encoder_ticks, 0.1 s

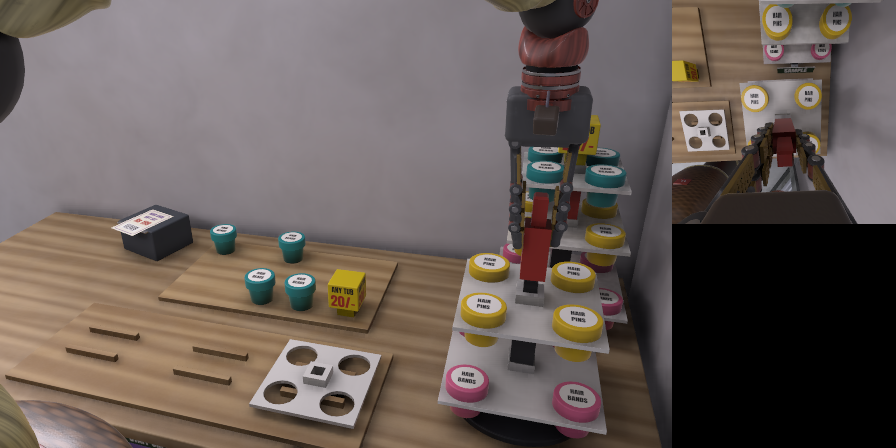R joints 36 25 20 69 -1 65 -45, 585 -410 282, 1 -3 -100, 16 -99 3, 31. Torso joints 259. Base. Camera -122 -487 618, 80 42 -43, 45 -89 -4
2458,2331,2277,2831,2033,2783,1541,31,259,0,0,2048

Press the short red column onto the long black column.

2458,2332,2280,2833,2033,2777,1542,20,259,0,0,2048
